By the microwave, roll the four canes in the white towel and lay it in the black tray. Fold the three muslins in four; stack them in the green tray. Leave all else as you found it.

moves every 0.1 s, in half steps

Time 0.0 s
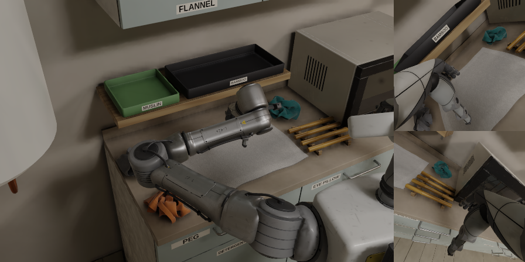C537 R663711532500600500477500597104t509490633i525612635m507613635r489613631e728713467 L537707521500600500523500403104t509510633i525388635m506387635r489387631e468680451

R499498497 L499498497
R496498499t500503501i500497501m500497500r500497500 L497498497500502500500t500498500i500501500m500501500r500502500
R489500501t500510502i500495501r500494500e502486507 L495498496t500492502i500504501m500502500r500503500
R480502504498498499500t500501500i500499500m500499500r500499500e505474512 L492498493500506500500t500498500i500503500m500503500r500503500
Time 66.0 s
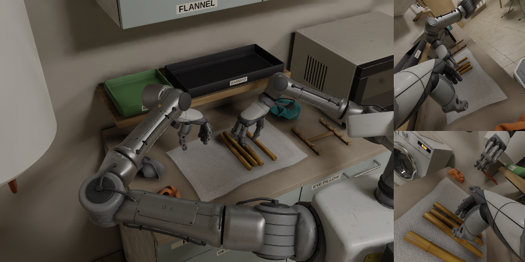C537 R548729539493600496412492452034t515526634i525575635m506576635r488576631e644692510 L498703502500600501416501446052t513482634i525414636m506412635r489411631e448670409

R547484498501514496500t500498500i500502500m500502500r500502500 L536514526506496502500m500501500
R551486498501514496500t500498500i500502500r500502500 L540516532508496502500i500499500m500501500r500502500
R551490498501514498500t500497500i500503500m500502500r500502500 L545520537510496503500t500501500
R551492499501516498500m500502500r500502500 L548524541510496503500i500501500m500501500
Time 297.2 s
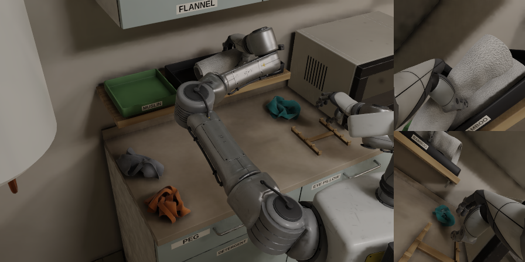C537 R619715562473581552463442573050t513518634i525584635m507584635r488584631e720708480 L534669580477592531533538414033t513482634i525433635m506432635r488428631e498647472

L483504526498500499500t502475495e520504511
L486506525498500499500t502475495e518502508
L486506523498500499500t502474495
L485506520498500499500t502474495
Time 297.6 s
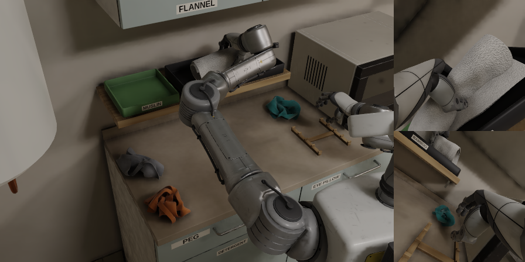C537 R619715562473581552463442573050t513518634i525584635m507584635r488584631e720708480 L530671587477593529533535413033t513482634i525433635m506432635r488428631e501648474

L486508519497500497500t502474495
L489508515t502475495
L490506512498500499500t502475495i499510497
L493506508498500499500t502475495
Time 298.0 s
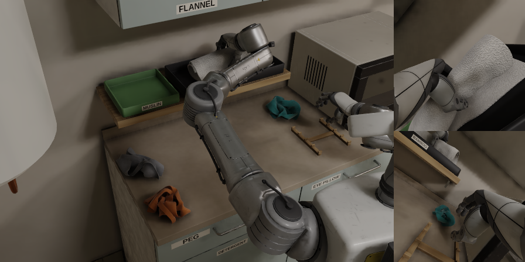C537 R619715562473581552463442573050t513518634i525584635m507584635r488584631e720708480 L528674590478594527534533412033t513482634i525433635m506432635r488428631e504649476

L494508506496500499500t502475495
L494510504496500499500t502475495
L494510504496500499500t502474495
L495510503496500499500t502474495
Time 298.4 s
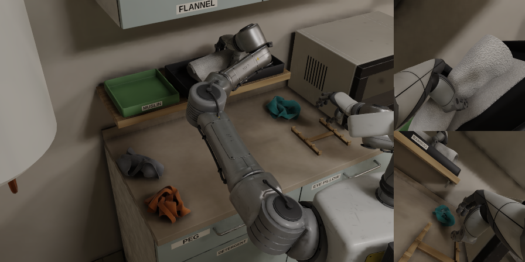C537 R619715562473581552463442573050t513518634i525584635m507584635r488584631e720708480 L527676592479595524534530411033t513482634i525433635m506432635r488428631e506650477

L496508501496500499500t502474495
L496506501t502474495
L496504499499500497500t502475495
L498502499t502475495
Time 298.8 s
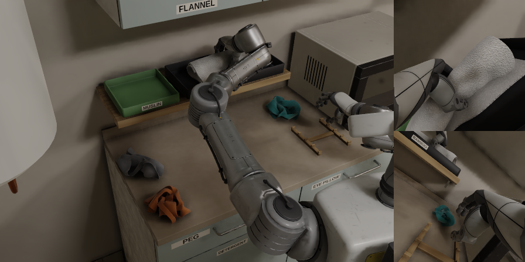C537 R619715562473581552463442573050t513518634i525584635m507584635r488584631e720708480 L527678593480595523534528410033t513482634i525433635m506433635r488428631e507651478

Lt502475495
L499498497500500500500t502474495
Lt502474495
Lt502474495
Lt502474495
L497500497t502476496i499508498m500505499r500502499
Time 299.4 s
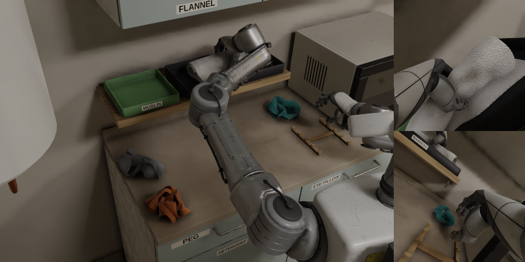C537 R619715562473581552463442573050t513518634i525584635m507584635r488584631e720708480 L527678593480595522534528410033t513482634i525433635m506433635r488428631e507651478

Lt502482498i499502500m500500499r501500500
Lt501492499i500492500m500492500r500495500
L499498496t501493500i500492500m500492500
Li500493500m500492500r500496500
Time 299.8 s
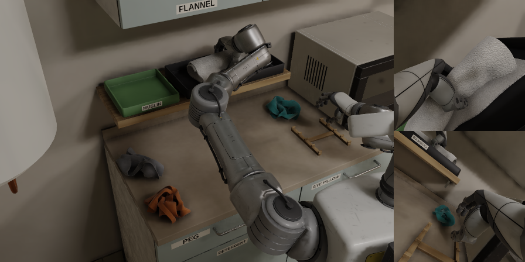C537 R619715562473581552463442573050t513518634i525584635m507584635r488584631e720708480 L527678593480595522534528410039t514480634i525424635m506424635r488423631e507652478

L497496495501500498500t501493500i500496500m500495500r500498500
L497494495t501497500i500494500m500493500r500495500
Lt501497499m500497500
L499494496501500498500t500499499i500496500r500496500
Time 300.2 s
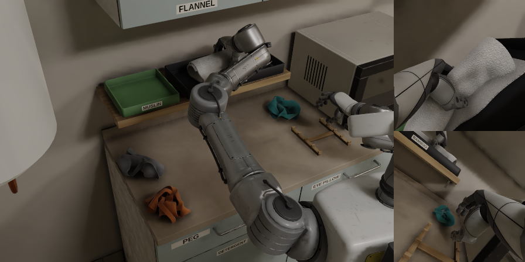C537 R619715562473581552463442573050t513518634i525584635m507584635r488584631e720708480 L527678593481596522534528410045t514478634i525417635m507418635r488418632e507652478

L500496494t500498499m500501500r500499500
L500496494501502498500t500502499i499497500m500499500r500498500
Lt500501500i499498500r500500499
L498494493t499504500i500498500m500496500r500498500
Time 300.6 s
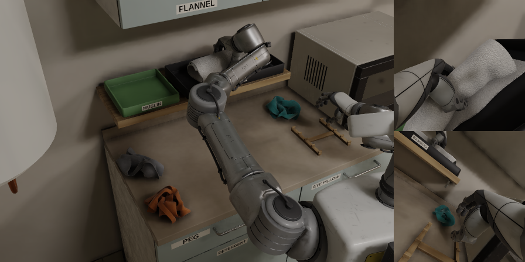C537 R619715562473581552463442573050t513518634i525584635m507584635r488584631e720708480 L527678592482596523534528410049t513481634i524414635m507417636r488416631e506652477

L500494494501500498500t500503500i500501500r500499500
L500496494t499506499i501499500m500495500r500496500
L500496494501500496500t500503499i500501500m500498500r500498500
L501496492t499505500i500497500m500498500r500497500
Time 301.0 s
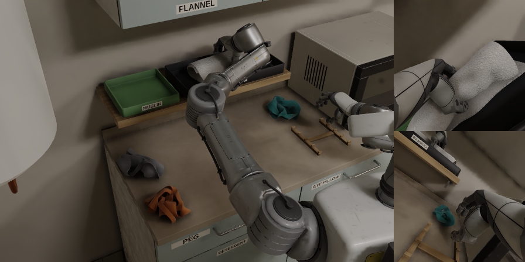C537 R619715562473581552463442573050t513518634i525584635m507584635r488584631e720708480 L528677592484596523535528410057t513486633i525414636m507413636r488413631e505651477

L501496492t500501501i500499500r500499500
L501496492501502498500t499504501i500496500m500497500r500496500
Lt500500501i500499500m500498500r500498500
L498496493t500502500i500496500m500496500r500496500
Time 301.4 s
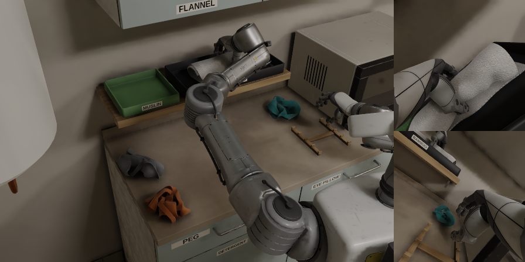C537 R619715562473581552463442573050t513518634i525584635m507584635r488584631e720708480 L528677591485596524534528410063t512490634i525411636m507410636r488410631e504651476

Lt499504500i500494500m500494500r500494500
L497496495t499508499i500491500m500491500r500491500
L499494496502500501500t498511500i500489500m500490500r500489500
L500494494t498511500i500489500m500489500r500489500
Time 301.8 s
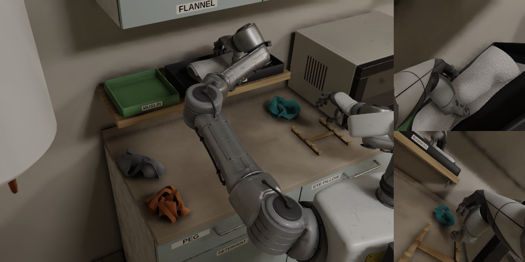C537 R619715562473581552463442573050t513518634i525584635m507584635r488584631e720708480 L528676591485596524534528410079t511497634i525402636m507402636r488401631e504651476

L500494494504500501500t498511500i500489500m500489500r500489500
L500492494504500499500t499510499i500492500m500489500r500489500
L500490494506500502500t499507498i500493499m500492499r500492499
L500484494510500503500i500496499
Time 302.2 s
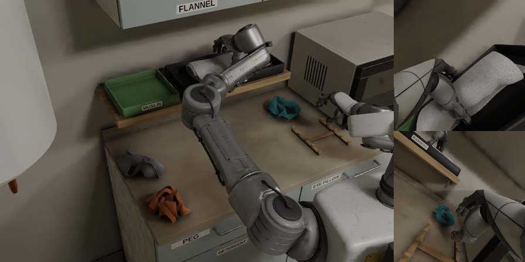C537 R619715562473581552463442573050t513518634i525584635m507584635r488584631e720708480 L528675590483595528534532411104t509511633i525388635m507387635r488387631e502651476

L501480492511500504500e493494496
L499476489515500505500
L502472488517500505500
L504470489517500505500
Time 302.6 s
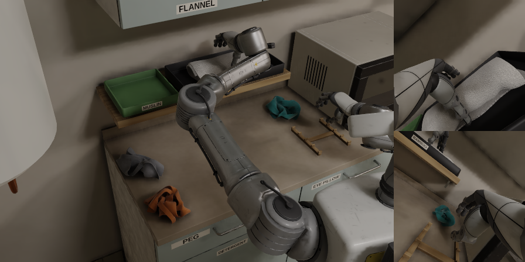C537 R619715562473581552463442573050t513518634i525584635m507584635r488584631e720708480 L529670589480591537532541415104t509512632i525387635m507387635r488386631e499650474

L501470490515500505500
L502472488516502503500
L502474486514502502500
L502478486511500504500
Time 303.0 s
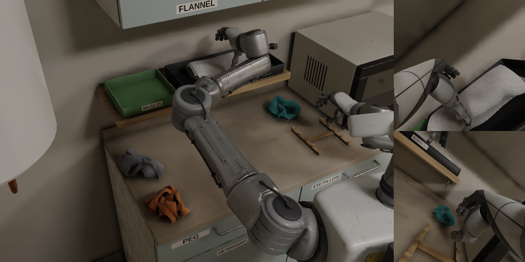C537 R619715562473581552463442573050t513518634i525584635m507584635r488584631e720708480 L530664588478586547530551420104t509512632i525387635m507387635r488386631e496650472

L502482488508500502500
L505486485
L505490477503502499500
L509492465
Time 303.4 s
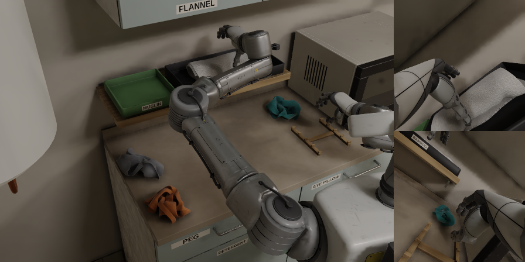C537 R619715562473581552463442573050t513518634i525584635m507584635r488584631e720708480 L531661584477583550529555422104t509512632i525387635m507387635r488386631e494649471

L510492457501502498500e481490486
L512492449501502498500
L515494442499504497500
L516494438499504497500
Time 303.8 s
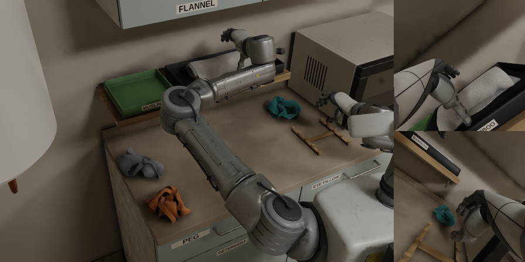C537 R619715562473581552463442573050t513518634i525584635m507584635r488584631e720708480 L534660574480583551528555422104t509512632i525387635m507387635r488386631e488648467

L513494439
L514496444499502497500
L512496449499504497500e483496486
L509498459e487492487
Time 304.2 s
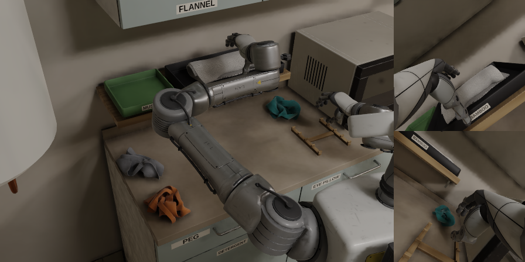C537 R619715562473581552463442573050t513518634i525584635m507584635r488584631e720708480 L537660563482584552527555421104t509512632i525387635m507387635r488386631e484647463

L505496470
L504498482
hold
hold
hold
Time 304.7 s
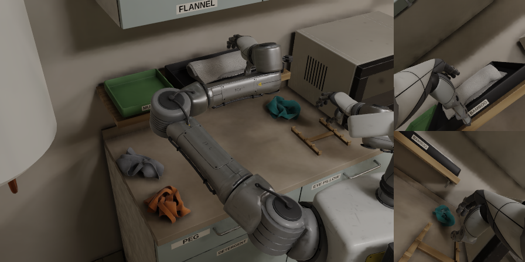C537 R619715562473581552463442573050t513518634i525584635m507584635r488584631e720708480 L538660561482584551527555421104t509512632i525387635m507387635r488386631e482646462

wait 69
Lt500499500i500501500
Lt500499501r500501501
Lm500501501
hold
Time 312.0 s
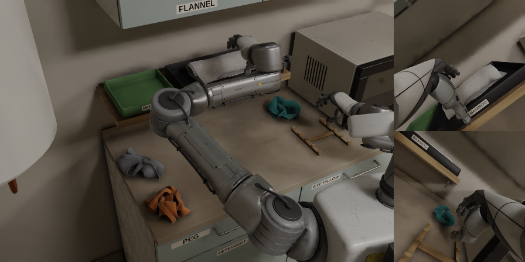C537 R619715562473581552463442573050t513518634i525584635m507584635r488584631e720708480 L538659560482584551527554421104t509510633i525388635m507387635r488386631e482646462

hold
hold
R497498503498502499500t500501500i500499500m500499500r500499500 L499500491500502500500t500498501i500501501m500502500r500502500
R493500508496502499500t500504500i500498500r500498500 L499500483500504500500t500497501i500503501
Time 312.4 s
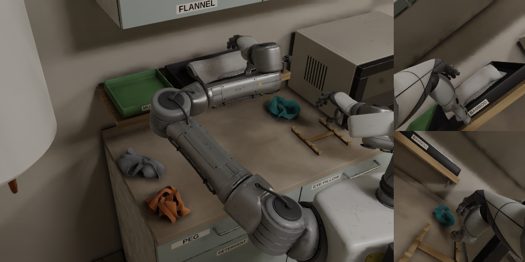C537 R619715562474582551464442573050t513518634i525584635m507584635r488584631e719708480 L538660560482584551527554421104t509510633i525388635m507388636r488387631e482646461

R488502517494502500500t501511498i499494499m500497499 L497502472498506499500t500496501i500504501m500500499r500503500
R485506527491502501500t500502500i500497500m500497500r500497500 L495504463496508499500t500489502i500507501m500501500r500504500
R481508534491504503500t500503500i500498500m500498500 L496506455494512498500t500499500i500502500m500502500r500502500
R479510539489504503500t500506500i500496500m500497500r500497500 L493508449494514498500t500499499i500502499m500505500r500504500
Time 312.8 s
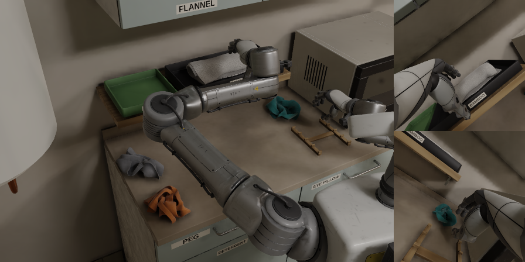C537 R616717568474584547465447577041t514523634i525580635m507581635r488581631e715707484 L538661553486585551522553418094t510502635i525394636m507389635r488391631e477646457

R477510545487504502500t500498500i500501500m499500500 L494510448494514498500t500502499m500505500e464500463
R477512547484506503500t500503500i500497500m500498500r500498500 L494510448494516498500t500495501i500503501m500501500r500504500
R476516549484506505500t499496500i500501500 L494510452492516498500t500480501i499512501m500505500
R476516549486506506500t500499500i500499500r500498500e454494533 L494510458492516498500t500498500i500503500m500503500r500502500
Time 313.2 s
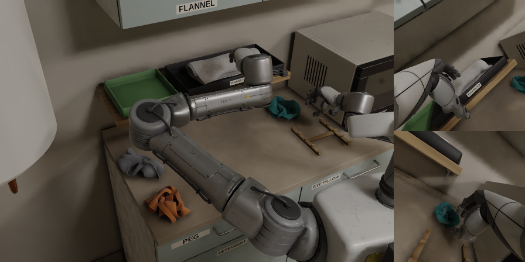C537 R612720576473588539469454583037t515526634i525578635m506579635r489579631e707706491 L538663544491587549515550415091t510502635i525396636m507393635r488395631e470646449

R477516547486508506500t499500500 L495512465492516498500t500502499m500504500r500502500
R480516544485508508500t500507499i500496499m500498499r500498500 L495514469492516499500t499502499i500499500m500503500r500503500
R482516536485506508500t500501500i500498500m500497500 L495516471492518499500t500503499i500499500m500501500r500501500
R486514531487506506500t500507499i500496500m500497500 L495520471492522498500t500499499i500502500m500503500r500503500
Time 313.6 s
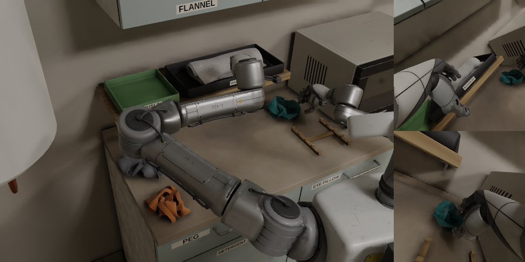C537 R606724587470591529475464590032t515528633i525575635m506577635r489577631e698705497 L537667537498590544503544410081t511496634i525400636m507398635r488398631e464647442

R488514525487506508500t499497501i500502501m500500501 L493520470490524497500t500495500i500504500m500503500
R490516524486506510500t500502500i500499500m500499500 L493522470490526497500t500500499i500499500m500501500r500501500
R491518522488506511500t499496501i500501500m500501500 L494524473490526499500t500499500i500499500r500503500
R491520520488508511500m500499500 L493526475490526499500t500493500i500503500m500503500r500504500
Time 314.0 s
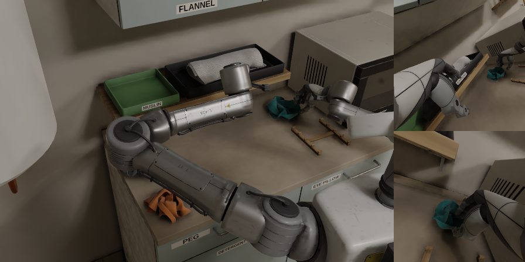C537 R604728592465591521481472594031t515528634i525575635m507576635r489577631e692705499 L536672531507592538487538408079t511496634i525400636m507400635r488400631e459649433

R493522517487508513500m500501500 L493528475488526498500t500498500i500500499m500502500r500501500
R495520515488506511500m500500501 L493528475488526498500t500498500i500502500m500505500r500503500e487490469
R497520510491504508500m500501500 L495524475490526499500t500499500m500501500e491490474
R498516506496504507500m500499500 L495524477489526501500t500492500i500505500m500502500r500504500
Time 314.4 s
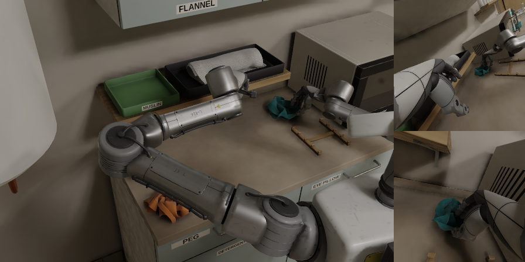C537 R602733595459590514487479597034t514526634i525576635m507576636r489577631e688707500 L535678526514595528470531410073t512492634i525403636m507404635r489404631e456647426

R499518502m500500499 L496526480489524501500t500499500i500503500m500502500r500502500
R499518502 L497522482489522501500t500497500r500503500
R500518500 L497520482491520501500t500488499i500507500m500506499
R501516498 L497518484494518500500t500499500i500503500m500502500r500503500
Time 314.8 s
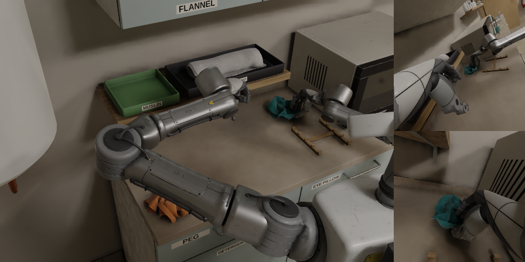C537 R601737596457589514489479597034t514526634i525576635m507576635r489577631e687710500 L534683522517597520457525413067t512489634i525406636m507406635r489406631e455647423

R501516498 L498516487494516500500t500499500i500501500
R501514498 L499512489494512500500t499505500i500501500m500503500r500503500
R501510498 L501508492496508501500
R503506499 L502504494497506501500m500503500
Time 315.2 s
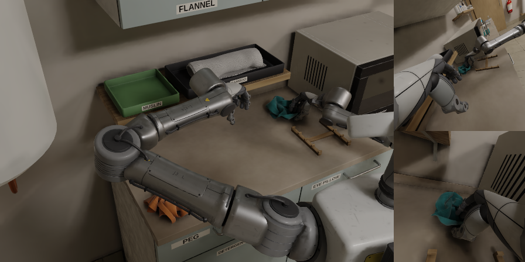C537 R601740596458589514489479597034t514526634i525576635m507576635r489577631e686711499 L533687520519597513448522418060t513486634i525410636m507410635r489410631e455647423

L501500496
hold
hold
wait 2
L503498499
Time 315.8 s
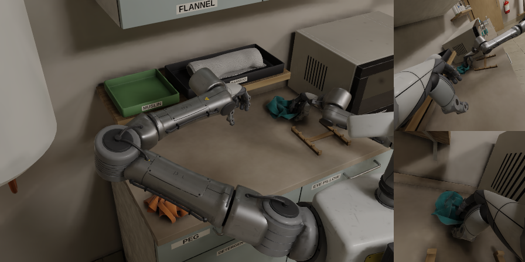C537 R602741596458589514489479597034t514526634i525576635m507576635r489577631e686712499 L533687519519597513446521418060t512487634i524411636m507411635r489410631e455647423

R503498499 L504498499
Re496492505
hold
hold
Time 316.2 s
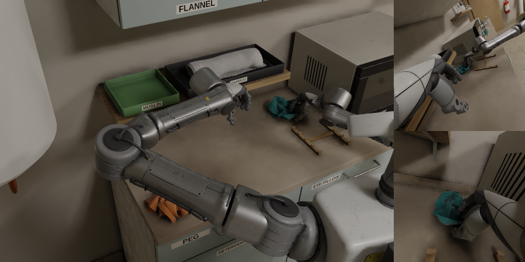C537 R602741596458589514489479597034t514526634i525576635m507576635r489577631e687711499 L534687520519597513446521418060t512487634i524411636m507411635r489410631e455647423

Rt500502500i500499500m500499500r500498500
Rt500501500i500501500m500501500r500497500
Rt501510498i500496499m500498500
Rt500501500i500499500m500500501
Rt500501500i500500501
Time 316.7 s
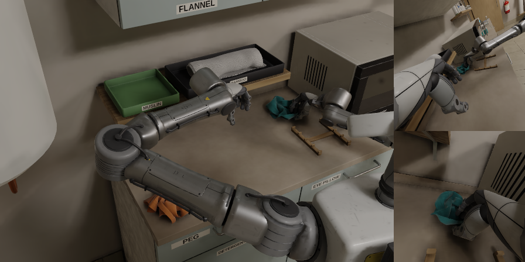C537 R602741596458589514489479597028t515531633i525574635m506575635r489574631e687711499 L534687520519597513446521418060t512487634i524411636m507411635r489410631e455647423

Rt500510498i499495499m500497499
Rt500499500i500500501m500498499r500498500
Rt500500501i500497500m500495500r500497500
Rt499501500i500498500m500499500
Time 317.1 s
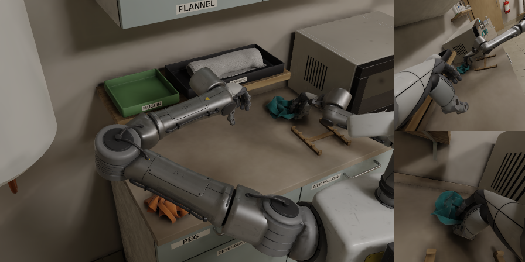C537 R602741596458589514489479597023t516534633i524572635m506573635r489573631e687711499 L534687520519597513446521418060t512487634i524411636m507411635r489410631e455647423

Rt501516495i499490497m500496499
Rt500501500i500497500m500499500r500498500
R499500496t499497502i501499501m500496501r500497500
hold
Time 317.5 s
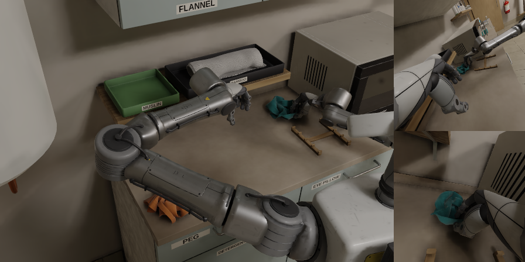C537 R602741596458589514489479597016t516536633i524567635m506570635r489569631e687711499 L534687520519597513446521418060t512487634i524411636m507411635r489410631e455647423

Rt500505499i500497499m500498499r500495500
Rt500500499i500499500m500499500r500499500
Rt500502500i500497500m500497500r500497500
Rt500504499i500498500m500498500r500496500
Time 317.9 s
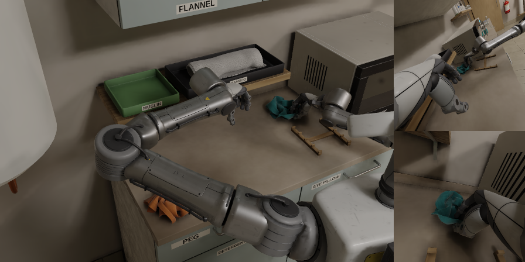C537 R602741596458589514489479597014t516536634i525566635m506567635r489566631e687711499 L534687520519597513446521418060t512487634i524411636m507411635r489410631e455647423

Rt500498501i500499500m500499500r500499500
Rt500501500i500499500m500499500r500499500
Rt501514495i499492497m500495498r500497500
R501500498t503530487i498483493m500491496r500496500
